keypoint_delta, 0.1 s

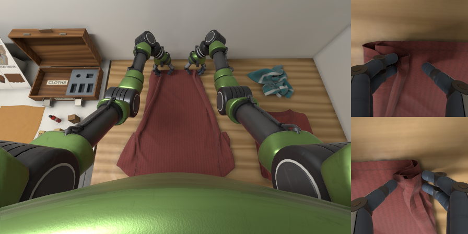R 114 778 598, 0 100 0, 100 0 4, 40, tips 0 -29 145, 12 28 146, -12 28 146. L -69 778 593, 0 100 0, 100 0 -4, 39, tips 0 29 145, 12 -28 147, -12 -28 147. Base. Head 0 68. Camera 806, 0 93 37, 100 0 0

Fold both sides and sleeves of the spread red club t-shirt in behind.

R500498500505499500496499500t500500500i500500500m500500500 L500498500496499500505499500t500500500i500499500m500500500 B500500500 E500499
